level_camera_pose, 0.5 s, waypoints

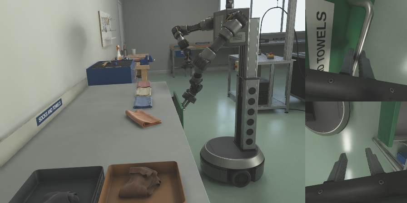R 303 418 2297, 2 100 -7, -97 0 -24, 40. L 223 641 2049, -56 83 -2, 83 56 3, 12. Base. Camera 1321, -1 27 96, 100 5 0
R576604824502600493403500476040 L556660762444583498583556503012 B500500500

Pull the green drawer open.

L560661762444583498583556503000
